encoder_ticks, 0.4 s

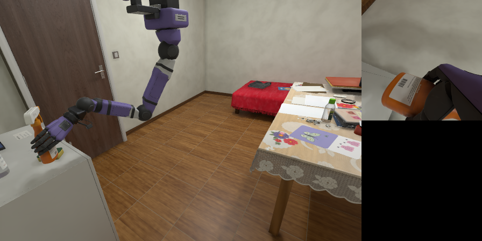R joints 33 24 97 -47 -48 -46, 626 -230 190, 66 -57 -49, 66 75 0, 74, tips 16 0 123, 22 91 122, 5 87 123, -13 84 119, -28 85 105. Torso joints 209. Base. Camera 838 591 562, -76 -49 -43, -52 85 -6
2422,2326,3151,1509,1507,1521,74,16,0,123,22,91,122,5,87,123,-13,84,119,-28,85,105,209,0,0,2048

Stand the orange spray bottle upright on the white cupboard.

2421,2327,3152,1509,1504,1521,58,14,14,122,21,76,123,5,85,123,-13,85,119,-28,86,106,209,7,-1,2009
